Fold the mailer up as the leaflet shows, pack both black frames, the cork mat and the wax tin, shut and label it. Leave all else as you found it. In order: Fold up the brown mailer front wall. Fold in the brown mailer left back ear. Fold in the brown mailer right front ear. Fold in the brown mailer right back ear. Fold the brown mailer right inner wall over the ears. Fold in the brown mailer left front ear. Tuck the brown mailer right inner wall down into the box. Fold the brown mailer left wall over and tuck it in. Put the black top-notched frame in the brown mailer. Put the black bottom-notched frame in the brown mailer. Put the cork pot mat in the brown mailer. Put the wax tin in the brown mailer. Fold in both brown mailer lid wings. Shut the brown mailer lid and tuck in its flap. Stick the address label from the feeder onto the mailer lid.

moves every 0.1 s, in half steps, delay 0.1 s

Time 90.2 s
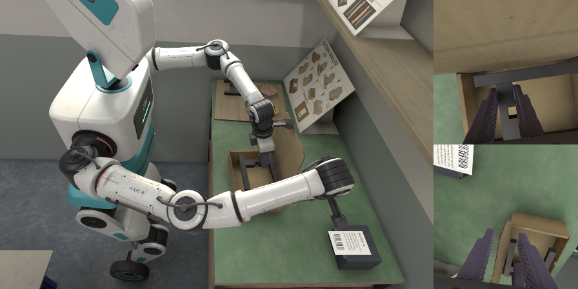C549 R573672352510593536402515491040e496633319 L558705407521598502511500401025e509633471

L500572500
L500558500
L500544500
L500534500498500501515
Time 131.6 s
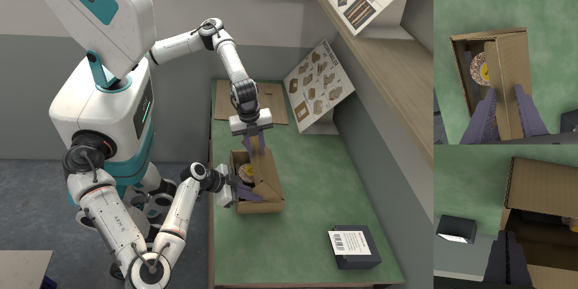C549 R550702369584554507491501600002e474657292 L547683401528596494596472509031e504614477

L503506501
L504510502500498500500
Re497508499 L504512502
L504510502
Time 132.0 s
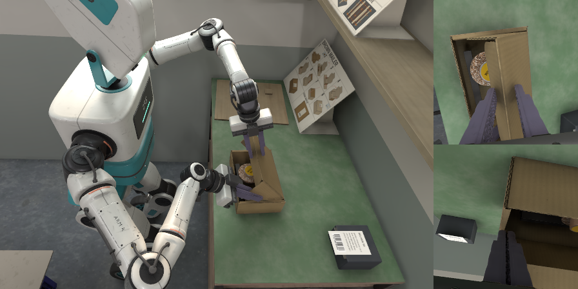C549 R550702369584554507491501600002e474658292 L547684401529596494596472510031e505614476

hold
hold
R502500499500502500516
hold
hold
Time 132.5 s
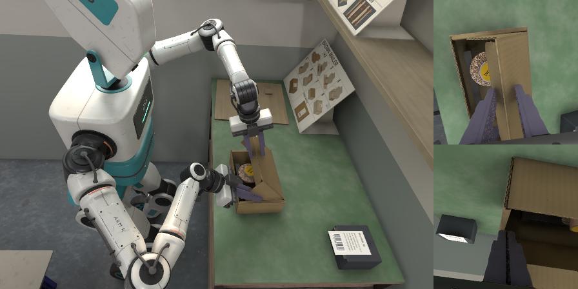C549 R550702369584554507491501600008e474658292 L547684401529596494596472510031e505615476

R500500500500500500500
hold
R500502500
R495502499500500504500
R483502499499500510500
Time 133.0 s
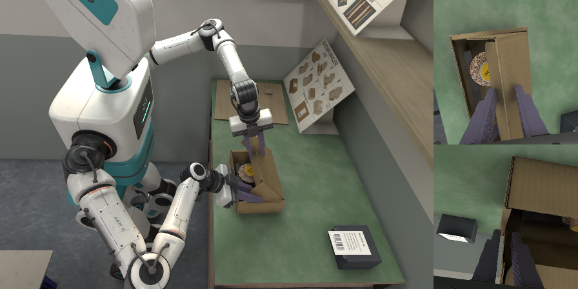C549 R550702369584554507491501600018e474658292 L547684401529596494596472510031e505615477

R467502496498500515500
R454500498497500523500
R456500497498500524500
R463502497500500519500
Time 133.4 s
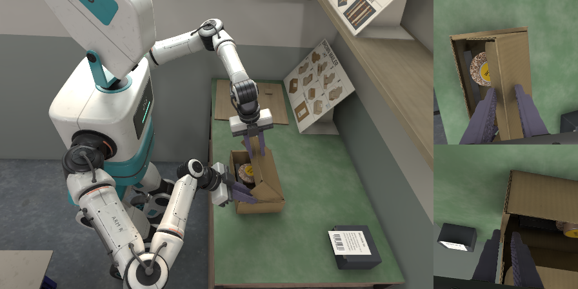C549 R542701369576565506491501600018e473654291 L547684401529596494596472510031e505615477

R478502487498500515500
R493500469498500515500
R506496445497500518500 L498514501501500495508
R511494423494498525500 L488526500501502483500
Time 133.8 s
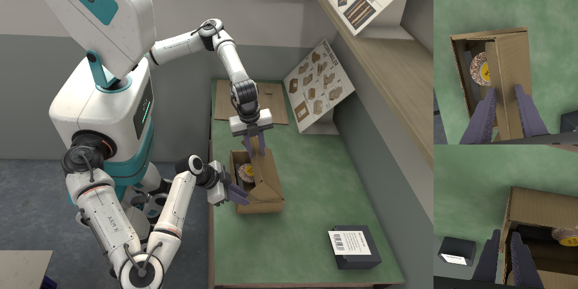C549 R538702364567574505491501600018e469651287 L547684401529596494595472510031e504614477

R518488419490492522500 L481536500502502473500
R530480430481482511500 L478540499504502467500
R535480446476476503500 L480542498505502466511
R539480460475474497500 L483542499504502467500
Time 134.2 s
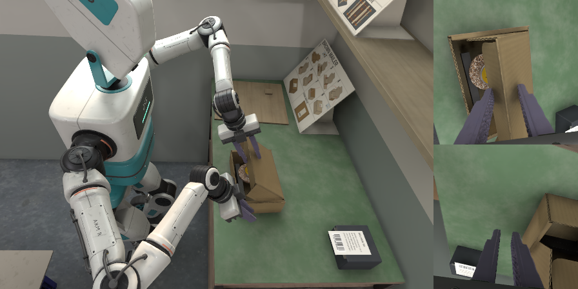C549 R543698348557582503481510598018e463646283 L543691401549587495587452508046e504612475

R540484469475474494500e499486498 L480540498502500473506
R540488473474474492500 L480540498503498486500
R540492478476472491506 L480534498503498505506
R542498481477472493500 L483520499502498522500
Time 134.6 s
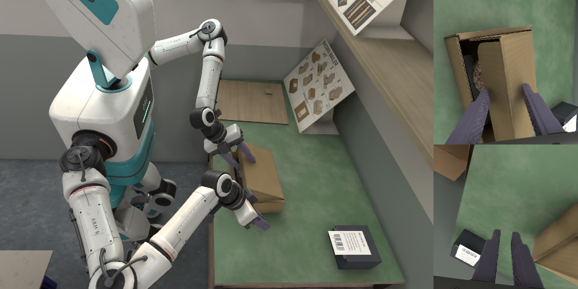C549 R552695341561579499463529588018e463644283 L539699401562579498578438507059e504614469

R546500484475474494509 L486510499499498533503
R547502488474474492500 L486506499499500536500
R547506492476474491513 L488506500497500537500
R547510492477474493500 L487508498497500537500
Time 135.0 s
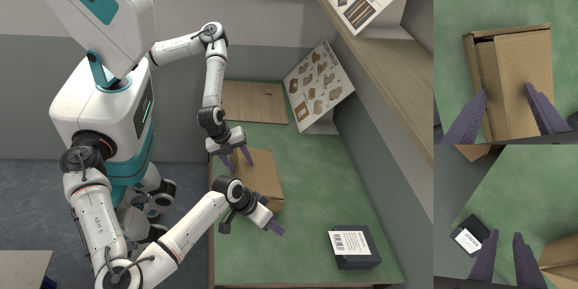C549 R562695338565576498448547572031e466644285 L536701400542591498590458508063e506617473

R549510491477474493503 L487514498497500537500
R550510493476474491500 L487522498497502537500
R550512493474474492503 L491530501497502530500
R548512494475474494500e520498514 L496536500498500520500
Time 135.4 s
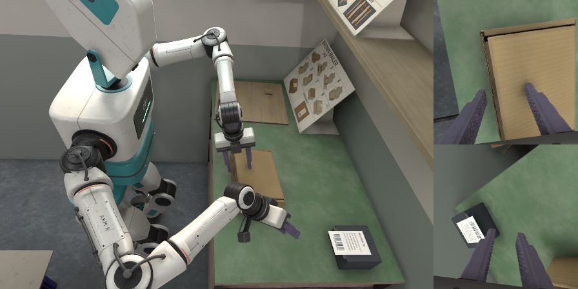C549 R573697336569572498439561550037e470645288 L534704400516599496598484508063e508624475

R550508493477474493503e516496511 L498530501500500512500
R550508493476472491500e517500513 L498516501500500504500
R550512493477472493503e517500513
R550512493477474493500 Le499496498
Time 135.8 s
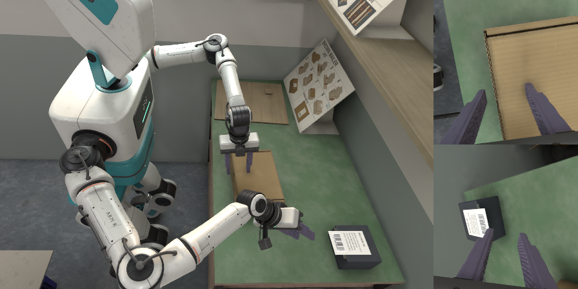C549 R584700335573568500434571524043e475645291 L533708400510599496599490508063e508626474

R547510492477476493500
R542510493480478494500
R531508497485484495500
R515504498492492498500
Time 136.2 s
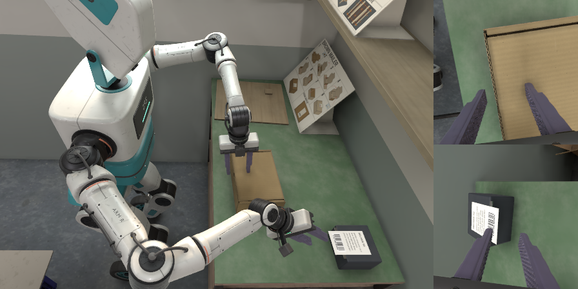C549 R593702333576564502435576501043e478645294 L533708400511599496599490508063e508625474

hold
hold
hold
R516506500
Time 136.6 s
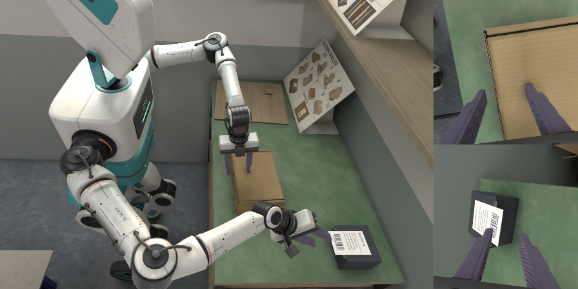C549 R594702333577564503436577498043e479645295 L533708400511599496599490508063e508625474

R533512501
R548514501
R555512502
R549506500
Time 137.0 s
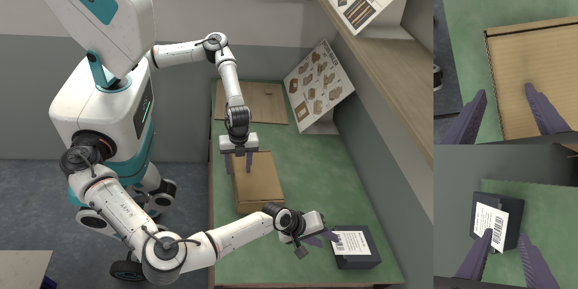C549 R604704334577564503436577498043e485647301 L533708400511599496599490508063e508625474

R538502500
R521500499
hold
hold
